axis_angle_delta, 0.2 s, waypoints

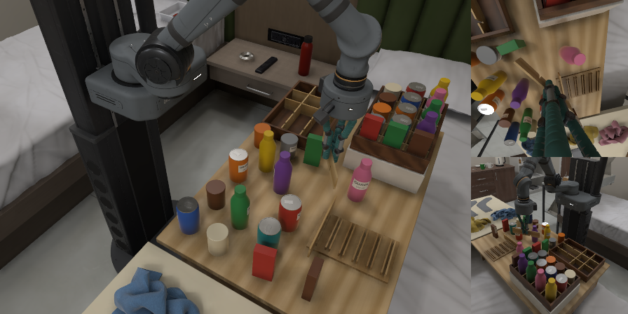R 572 81 951, 0 -1 -100, 87 50 0, 9. Base. Camera 719 -603 1562, -38 62 -69, 85 53 0

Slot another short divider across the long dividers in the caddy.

position: -3.2 4.6 0.1; rotation: 0.04 0.02 1.00 11.5; gripper: 0.0
base: 0.0 0.0 0.0
